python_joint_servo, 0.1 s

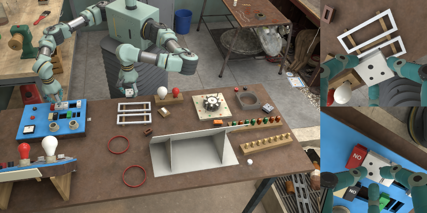R joints 89 9 -89 58 -127 109 58, 615 -56 895, -1 0 -100, -71 71 1, 23, tips 0 -19 146, 17 10 146, -16 10 146. L joints 105 61 -90 124 -118 120 -23, 389 290 999, 0 0 -100, 69 -72 0, 49, tips 0 30 146, 29 -17 147, -29 -16 147. Torso joints 320. Base. Camera 1058 979 1903, -55 -41 -73, -60 80 1
right.servo_j([1.545, 0.161, -1.551, 1.007, -2.211, 1.910, 1.017])
right.gripper.move(0.023)
right.move_thumb(0.000, -0.019, 0.146)
right.move_index(0.017, 0.010, 0.146)
right.move_middle(-0.016, 0.010, 0.146)
left.servo_j([1.833, 1.067, -1.563, 2.167, -2.052, 2.094, -0.408])
left.gripper.move(0.049)
left.move_thumb(0.000, 0.030, 0.146)
left.move_index(0.029, -0.017, 0.147)
left.move_middle(-0.029, -0.016, 0.147)
torso.move(0.320)
base.move(0.000, 0.000, 0.000)

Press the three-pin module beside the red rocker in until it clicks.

right.servo_j([1.523, 0.160, -1.551, 1.008, -2.218, 1.890, 1.028])
right.gripper.move(0.024)
right.move_thumb(0.000, -0.019, 0.147)
right.move_index(0.018, 0.010, 0.146)
right.move_middle(-0.017, 0.010, 0.146)
left.gripper.move(0.034)
left.move_thumb(0.000, 0.020, 0.143)
left.move_index(0.014, -0.008, 0.142)
left.move_middle(-0.013, -0.007, 0.141)
